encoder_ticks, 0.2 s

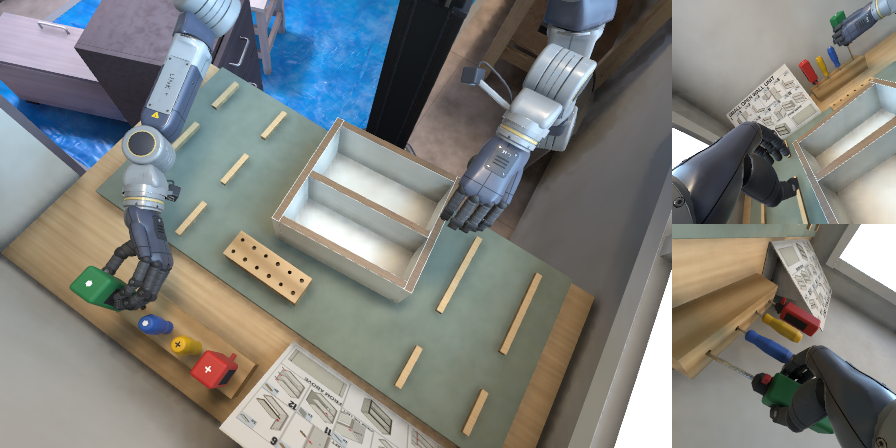R joints 37 57 -70 45 -41 16 5, 781 -265 199, 94 -27 -20, 26 96 -6, 36, tips 12 19 125, 21 70 125, 4 70 126, -12 70 122, -28 69 109. L joints 49 28 -55 129 20 -96 14, 441 186 257, 17 -2 -99, -97 17 -17, 33, tips 15 -22 124, 21 -71 125, 4 -71 125, -12 -71 122, -27 -73 109. Torso joints 683. Base. Camera 772 60 840, -35 -7 -93, -38 92 7
2470,2693,1252,2561,1586,2231,2110,36,12,19,125,21,70,125,4,70,126,-12,70,122,-28,69,109,2609,2364,1419,3521,2272,960,2204,33,15,-22,124,21,-71,125,4,-71,125,-12,-71,122,-27,-73,109,683,0,0,2048

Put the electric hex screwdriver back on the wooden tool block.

2469,2694,1249,2558,1585,2230,2112,21,13,52,115,21,53,121,4,60,123,-12,66,121,-27,67,109,2608,2365,1419,3520,2272,960,2204,34,15,-23,124,20,-70,125,4,-71,125,-12,-71,122,-28,-73,109,683,0,0,2048
